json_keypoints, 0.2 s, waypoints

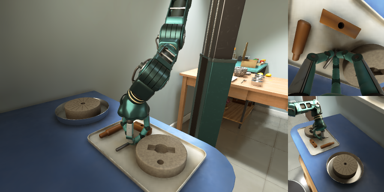R 248 436 20, 0 0 -100, -78 62 0, 5, tips 0 -15 153, 9 5 150, -7 4 152. Base. Camera 189 869 347, 6 -93 -36, -100 -8 3
{"arm": {"points": [247.7, 435.4, 139.6, 257.7, 428.0, 19.5, 237.9, 443.7, 19.6], "thumb": [0.0, -15.2, 152.7], "index": [8.8, 5.1, 150.3], "middle": [-6.5, 3.8, 152.0]}, "base": [0.0, 0.0, 0.000]}

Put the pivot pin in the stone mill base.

{"arm": {"points": [247.6, 434.8, 138.0, 255.2, 428.6, 18.0, 239.6, 441.0, 18.0], "thumb": [0.0, -8.0, 149.8], "index": [6.5, 3.8, 149.1], "middle": [-0.6, 0.0, 148.5]}, "base": [0.2, 0.0, 0.000]}
